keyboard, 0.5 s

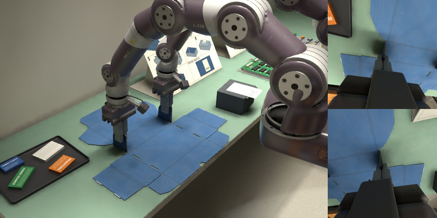R 11 647 1055, -1 100 0, 65 0 76, 6. L -132 647 887, 0 100 0, 65 0 76, 6. Base. Camera 701, 0 52 85, 100 0 0

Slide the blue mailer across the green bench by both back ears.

R> a45 r2 w33 q7 x6 L> a25 r1 w18 q7 x6
